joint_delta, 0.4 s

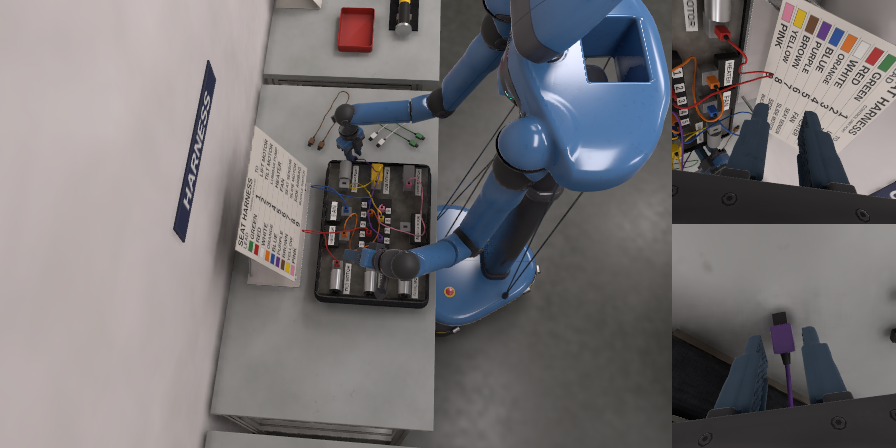R joints -2 14 73 7 -92 -136, 492 -177 38, -11 12 -99, -67 -74 -2, 32. L joints 37 7 128 46 -108 -106, 482 333 352, 62 -38 -68, 76 8 65, 28. Torso joints 845. Base. Camera 442 952 1986, 5 -40 -91, -100 -3 -4

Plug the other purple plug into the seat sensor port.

R494468543489535490503 L501499502501499500500 B500500500
